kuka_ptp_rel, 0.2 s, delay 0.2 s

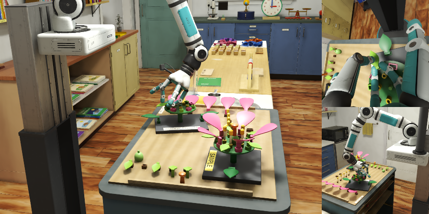R joints -21 61 97 -13 61 -4, 421 83 125, -49 -40 -77, 64 43 -64, 16, tips 0 -15 145, 102 -33 138, 12 12 146, -11 12 146, -102 -33 138. Torso joints 957. Base. Camera 770 -1396 634, -23 92 -33, 97 23 -3

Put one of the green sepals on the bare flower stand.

GRIP(13.8)
